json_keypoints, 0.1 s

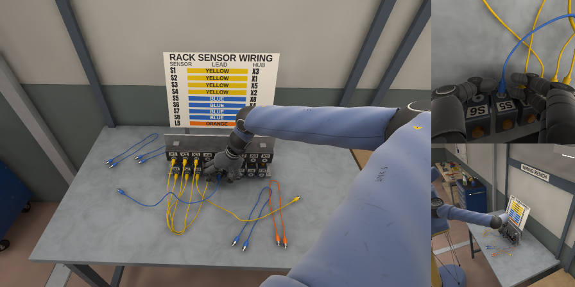R 771 -284 40, 7 28 -96, 4 96 28, 24, tips 0 -24 158, 15 22 160, -15 23 160. Base. Camera 157 -264 853, 72 -1 -70, -2 -100 0
{"arm": {"points": [763.6, -317.8, 154.4, 770.7, -304.9, 33.3, 772.2, -263.0, 45.7], "thumb": [0.0, -24.0, 158.3], "index": [15.2, 22.0, 160.0], "middle": [-15.2, 22.5, 159.9]}, "base": [0.0, 0.0, 0.000]}

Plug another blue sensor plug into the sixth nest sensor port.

{"arm": {"points": [747.9, -319.9, 176.1, 753.6, -309.3, 54.7, 755.3, -267.1, 66.4], "index": [15.2, 22.6, 159.9], "middle": [-15.2, 22.5, 160.1]}, "base": [0.1, 0.0, 0.000]}
